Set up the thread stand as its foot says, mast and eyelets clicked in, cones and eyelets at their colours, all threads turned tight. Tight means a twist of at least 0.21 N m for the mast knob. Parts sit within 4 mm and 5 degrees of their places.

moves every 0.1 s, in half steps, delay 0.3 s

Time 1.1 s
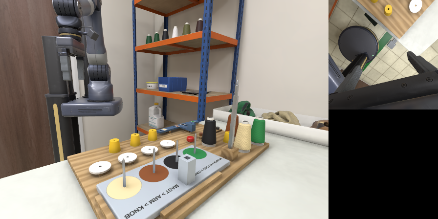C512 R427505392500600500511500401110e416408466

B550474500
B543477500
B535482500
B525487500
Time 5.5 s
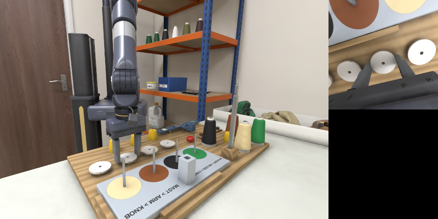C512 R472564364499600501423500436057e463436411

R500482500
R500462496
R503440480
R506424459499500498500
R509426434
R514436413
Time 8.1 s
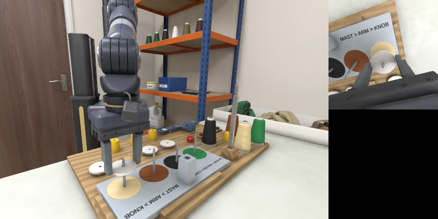C512 R477554329499600501423499436057e465452400

R499514503
hold
hold
R501498502500500500512
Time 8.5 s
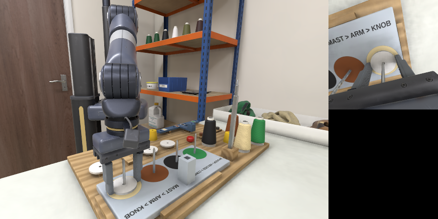C512 R477563329499600500423499436057e465456398

hold
hold
hold
R501490502
R499472503
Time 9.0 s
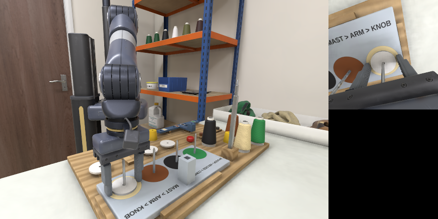C512 R477563329499600500423499436069e465456398

R491462510
R477468524
R456478542
R434484564499502498500
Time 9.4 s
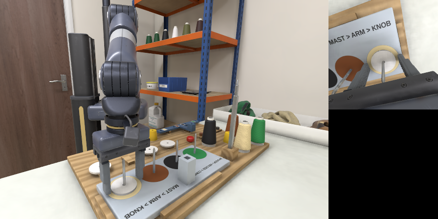C512 R477559330499600500423499436069e465453399

R426490575
R428496575
R447506557502500499500
R471518530
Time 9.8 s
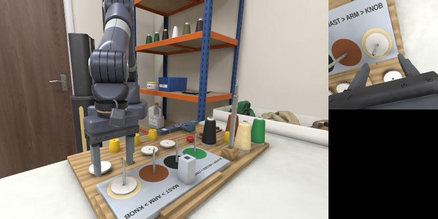C512 R466555340500600500423500436069e457441406

R488520513
R498510505
hold
hold
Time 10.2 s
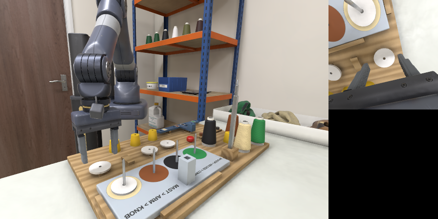C512 R456557350500600500423501436069e453438408

R501514502
R498528501498500501500
R498528501
R501522502
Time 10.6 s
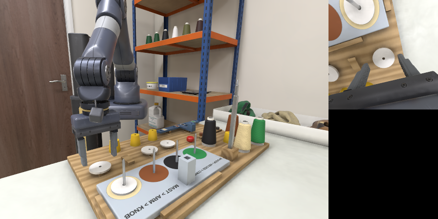C512 R456559350500600501423501436069e453439407

R501514502
hold
hold
R501498502500500500483
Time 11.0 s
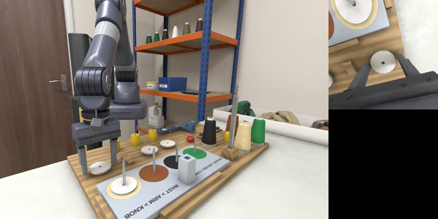C512 R456564350500600500423500436069e453441405

hold
hold
hold
hold
hold
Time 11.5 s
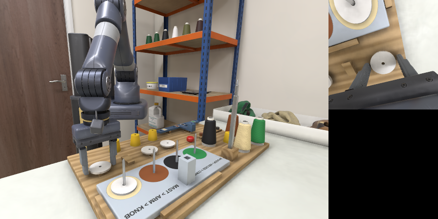C512 R456564350500600500423500436058e453441405

R503480501500500500494
R509458501
R529436497
R552424491
R578428485
